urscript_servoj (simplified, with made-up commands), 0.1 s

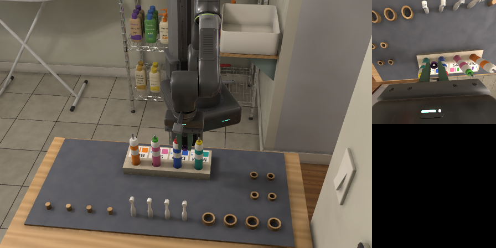R joints 20 25 97 1 58 5, 429 -205 169, 0 1 -100, -43 -90 -1, 18. Torso joints 504. Base. Camera 1273 -495 1026, -72 25 -65, 33 94 0
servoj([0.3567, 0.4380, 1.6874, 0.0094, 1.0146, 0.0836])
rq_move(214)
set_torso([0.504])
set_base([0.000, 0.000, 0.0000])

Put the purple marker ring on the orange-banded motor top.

servoj([0.4821, 0.4041, 1.6800, 0.0022, 1.0584, -0.0378])
rq_move(255)
set_base([0.000, 0.000, 0.0002])
